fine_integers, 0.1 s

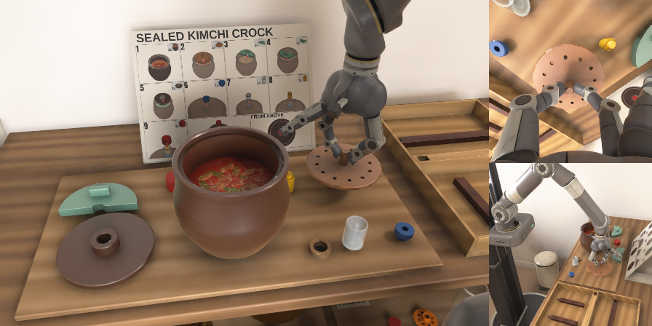R 614 1 968, 0 0 -100, 79 61 0, 11, tips 0 -21 175, 30 126 156, 0 14 178, -30 126 156. Base. Camera 19 356 1444, 77 -19 -61, -24 -97 0
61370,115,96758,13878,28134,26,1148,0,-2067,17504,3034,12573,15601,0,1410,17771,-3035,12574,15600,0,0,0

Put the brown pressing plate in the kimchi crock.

61367,387,102268,15601,27280,12,0,0,-341,16823,3034,12585,15627,0,-1266,16398,-3034,12586,15627,-10,0,1
